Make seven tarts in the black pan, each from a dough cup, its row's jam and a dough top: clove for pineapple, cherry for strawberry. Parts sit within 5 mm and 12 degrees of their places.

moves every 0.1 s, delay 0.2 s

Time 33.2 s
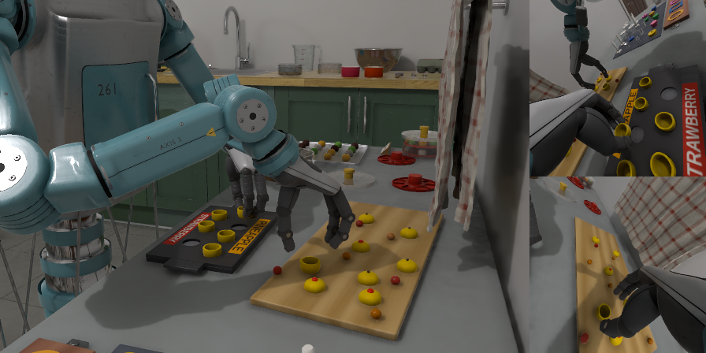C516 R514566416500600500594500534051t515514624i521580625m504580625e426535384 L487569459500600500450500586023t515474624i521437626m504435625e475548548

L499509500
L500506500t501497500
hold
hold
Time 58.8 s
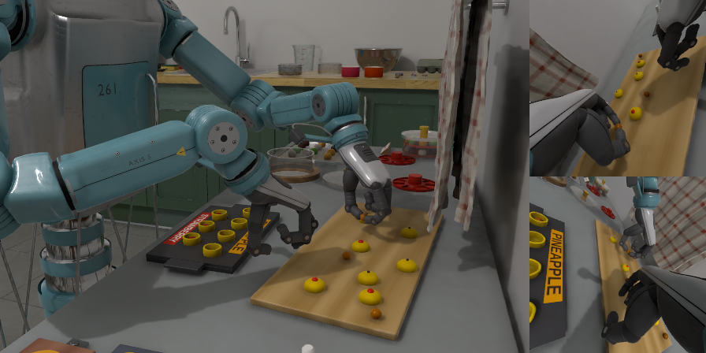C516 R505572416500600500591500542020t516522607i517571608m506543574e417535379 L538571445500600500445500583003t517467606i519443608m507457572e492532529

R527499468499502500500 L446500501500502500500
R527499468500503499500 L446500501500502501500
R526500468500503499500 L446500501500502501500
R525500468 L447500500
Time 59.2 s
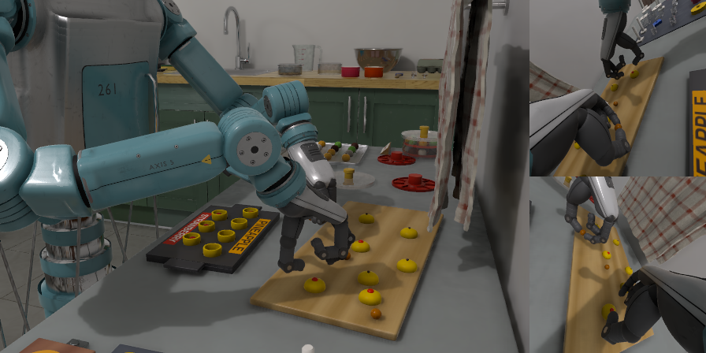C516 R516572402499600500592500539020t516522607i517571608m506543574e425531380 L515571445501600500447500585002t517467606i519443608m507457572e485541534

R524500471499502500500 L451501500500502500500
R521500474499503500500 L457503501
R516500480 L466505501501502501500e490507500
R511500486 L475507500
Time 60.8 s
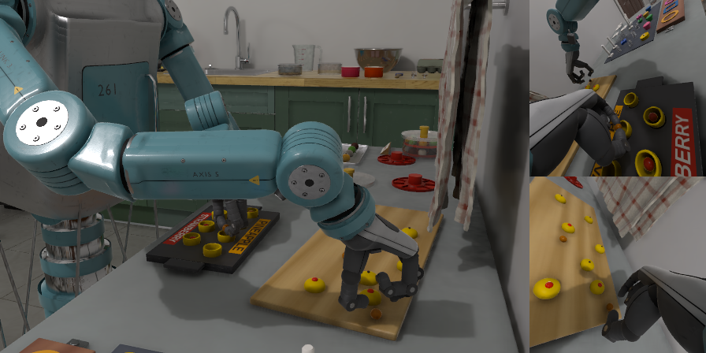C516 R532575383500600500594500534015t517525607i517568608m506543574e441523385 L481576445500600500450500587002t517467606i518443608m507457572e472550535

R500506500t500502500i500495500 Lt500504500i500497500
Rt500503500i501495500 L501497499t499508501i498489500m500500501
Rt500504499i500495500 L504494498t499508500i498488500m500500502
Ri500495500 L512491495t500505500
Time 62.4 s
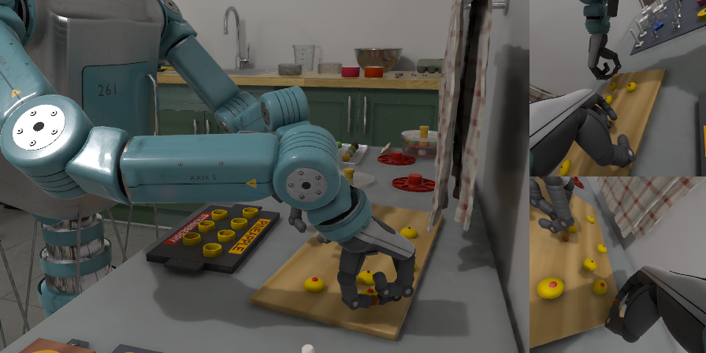C516 R531574384500600500594500534002t518533607i518557608m506543571e439524384 L518572430499600500445499584020t517478606i517429608m507457574e485536519

R460497536501498500500 L518500493499499499500e512483494
R457500538501498501500 L509500497499499500500e506491498
R456500538500498501500 L503500499
R456500538500498500500e469506493 L500500500
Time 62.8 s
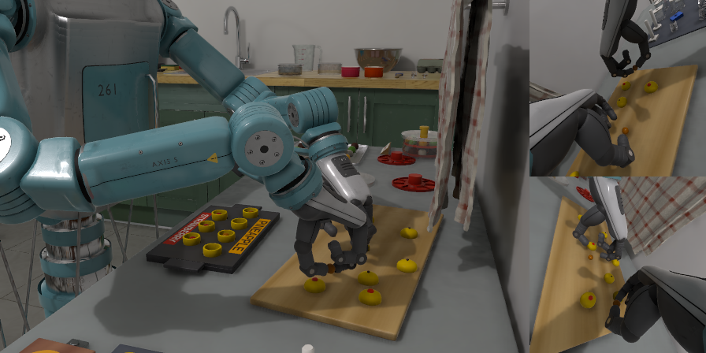C516 R519569394501600499593500536002t518533606i519556608m506543571e425530378 L528572426500600501444499583020t517478606i517429608m507457574e490528513

R457500538501498500500
R458500537501498501500
R458501537501498501500
R461502534500498500500
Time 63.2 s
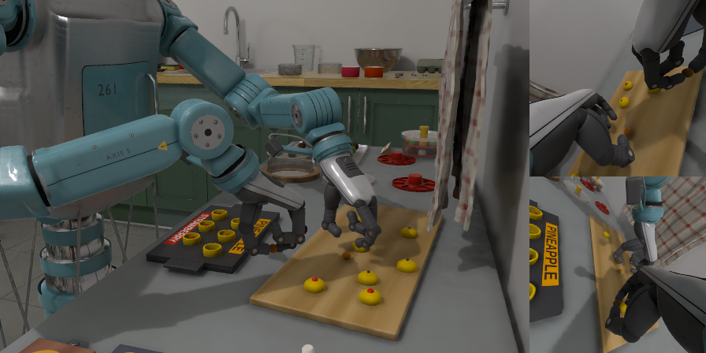C516 R499569412501600500592499539002t517532606i519556608m506543571e411533375 L530572425500600500443500582020t517478606i517429608m507457574e491527513

R466504530500498500500
R474507523
R481510517501499501500
R489512510
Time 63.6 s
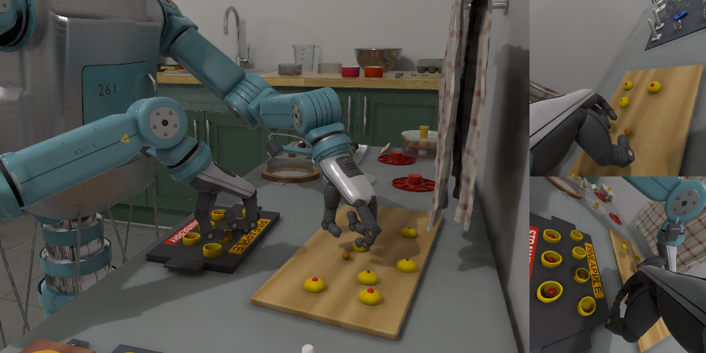C516 R482570426501600500591499541002t517532606i519556608m506543571e401536376 L530572425500600500443500582020t517478606i517429608m507457574e491527513

R495511504
R499508501
R500506500
hold
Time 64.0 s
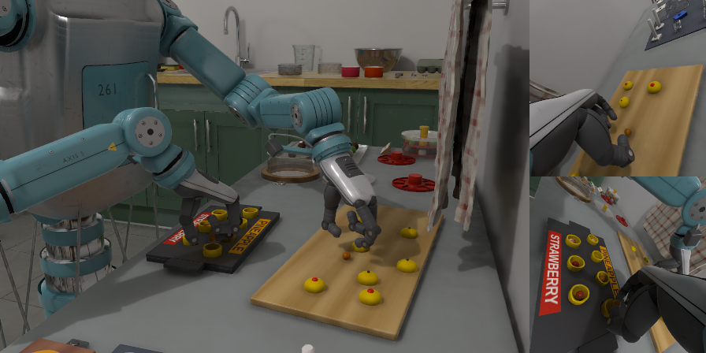C516 R477574430500600500591500542002t517532606i519556608m506543571e397538377 L530572425500600500443500582020t517478606i517429608m507457574e491527513

hold
hold
L500508500t500495500i501505500e502499501
Ri500499500 L500516500e503498502
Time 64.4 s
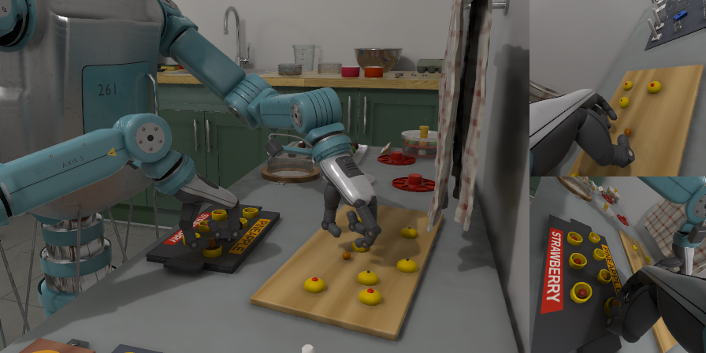C516 R477576431500600500591500542002t517532606i519556608m506543571e397539378 L530572425500600500443500582020t517478606i517429608m507457574e491527513

Rt500499500i500501500 L500518500i501505500
Rt500498500i500502500 L500514500t500498500i500505500
Rt500497500i500503500 L499510500i500505500
Rt500496500i500503500 L500506500t500498500i500505500e501498500
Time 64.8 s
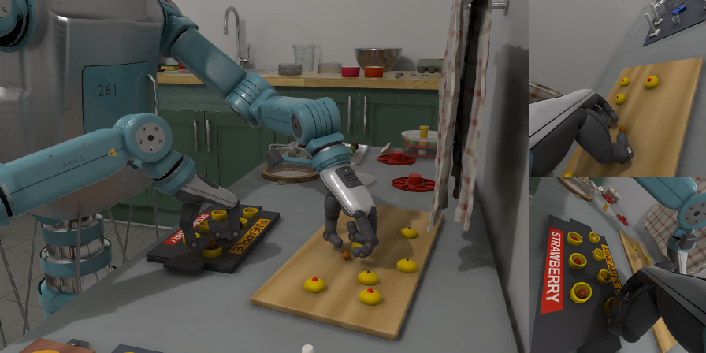C516 R477576431500600500591500542003t517532606i519556608m506543571e397539378 L530577425500600500443500582013t517474606i518433608m507457574e491527514

R501497500t499492502i498511500m500500501 L500503500t500497500i500505500e503497501
R502493498t499488501i498516500m500500502 Lt500496500i500505500
R509490492t497486506i497519502 Lt500496500i500505500
R516490485t499489504m500500502 Lt501496500i501505500
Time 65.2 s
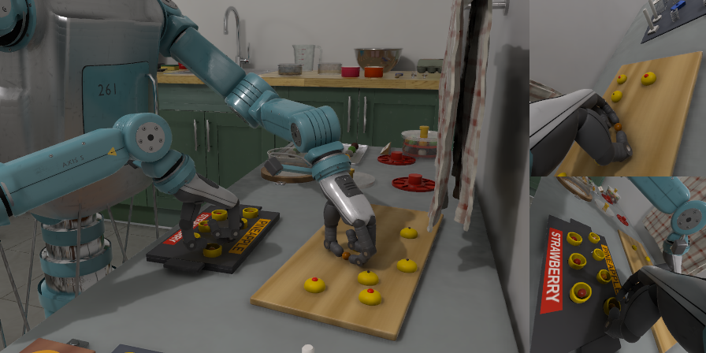C516 R477576430500600500591500542008t517529606i519560608m506543571e397538378 L530579425500600500443500582009t517472606i518439608m507457574e491526513

R523493479499501500500t500495501 Lt501496500i501505500
R528496475 Lt500501499i500500499m500500499
R531498474500501500500 Li500500499m500500498
R532499474500502500500 L500501500
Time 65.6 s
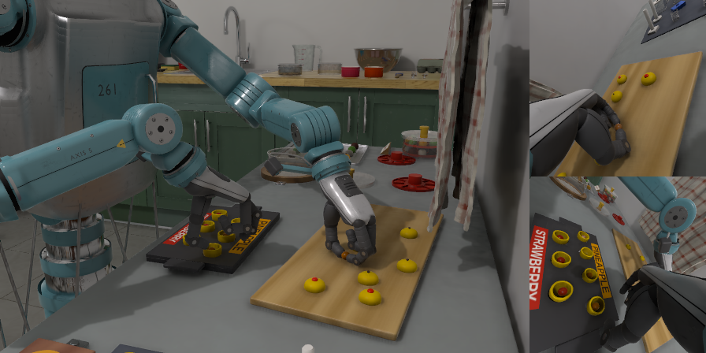C516 R483572425500600500591500541033t515513611i515580610m506543574e401536376 L530579425500600500443500582003t518468607i519443608m507457574e491526514

R532499474 L500497500t500499500i500501500m500500498
R532500475500502499500 L500492501e505495502
R533500476 L497485502
R534500477500502500500 L493481506500501500500
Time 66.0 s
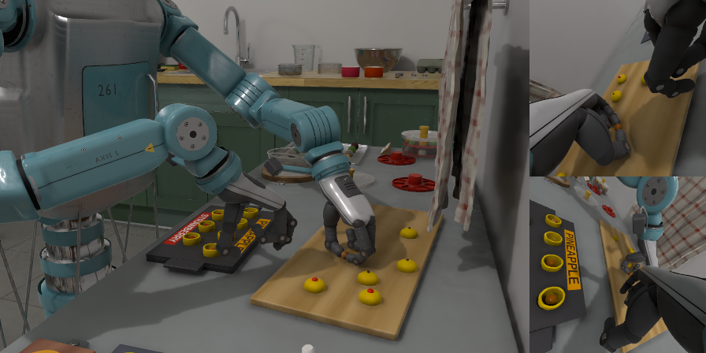C516 R496571414500600500592501539033t516514609i515580610m506543574e410534375 L530579425500600500443500582004t517469606i519443607m507457572e491527514

R535499479 L483483513500502500500
R536500480 L474487521500502500500
R536500481499502499500 L466493527500502500500
R536500482 L462497530
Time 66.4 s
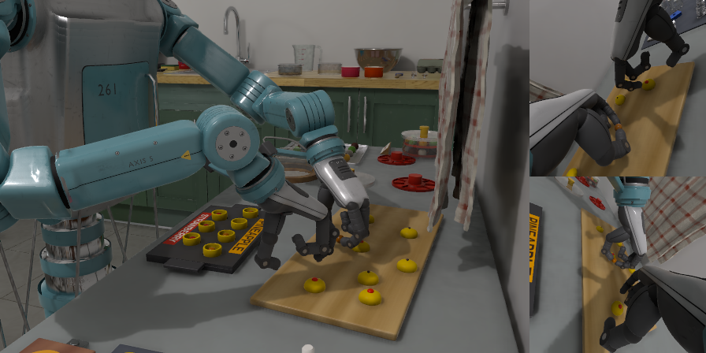C516 R510571405499600500593500537033t516514609i515580610m506543574e420532377 L526573428500600500444500583003t517468606i519443608m507457572e494526519

R534500484500502500500 L460500531501502501500i500501500
R530501487500502500500 L460500531501503501500
R523502490 L460500531
R515502493 L461501531500502500500i500502499
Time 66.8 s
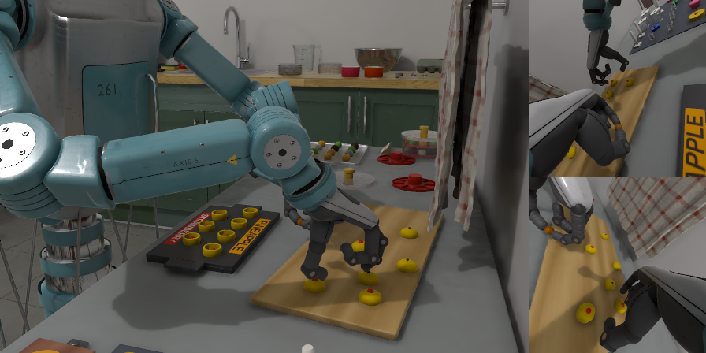C516 R526571397500600501594500535033t516514609i515580610m506543574e433528382 L511570440500600500446501584003t517468606i519443608m507457572e493533533

R508501496 L463502529500502500500
L468503525501502501500t500499499
L475505519501502501500
L481507514
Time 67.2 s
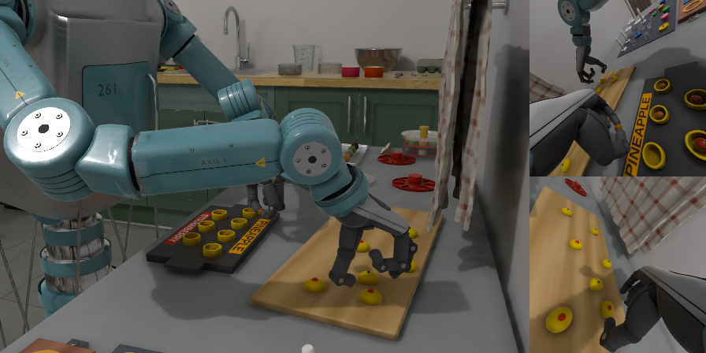C516 R533572394500600500594500534033t516514609i515580610m506543574e440525385 L495571453501600499449501586003t517468606i519444608m507457572e488538545

L489509509t500499500
L495509504
L499507501
L500505500
